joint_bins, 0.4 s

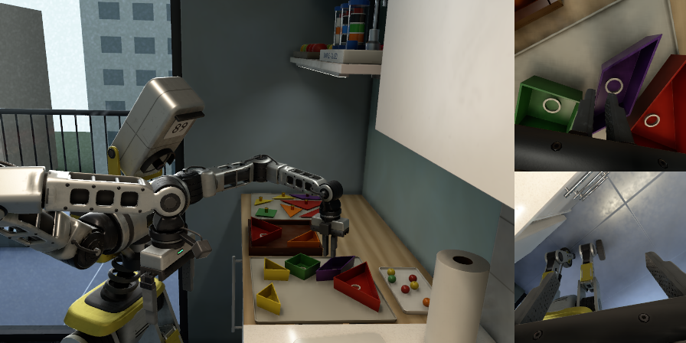R joints -9 130 29 124 -48 81 -136, 312 -255 235, 0 0 -100, 0 -100 0, 110. L joints 96 67 -99 89 -88 84 -80, 470 401 72, 6 0 -100, 98 -20 6, 14. Torso joints 420. Base. Camera 736 -854 697, -37 89 -27, 92 39 2

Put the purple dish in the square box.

128 128 128 128 128 128 128 255 116 128 125 126 126 114 127 33 128 128 128 128
